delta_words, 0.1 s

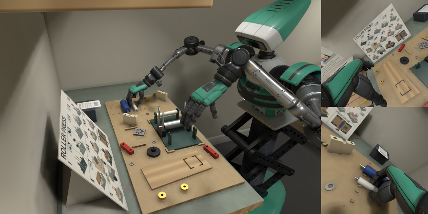R -147 585 1110, -21 97 -8, -91 -23 -34, 14, tips 15 30 124, 24 59 125, 6 59 125, -10 40 60, -21 39 54. L 131 375 617, 0 100 0, 94 0 35, 96, tips 15 12 123, 21 -106 124, 4 -106 125, -12 -107 122, -28 -104 102. Base. Camera 1415, 0 47 88, 100 -1 0

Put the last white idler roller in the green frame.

R up 2 away 1 tipaway 0 close 14t502515495i499492497m499493497r500501498l500500499 L right 0 B500500500
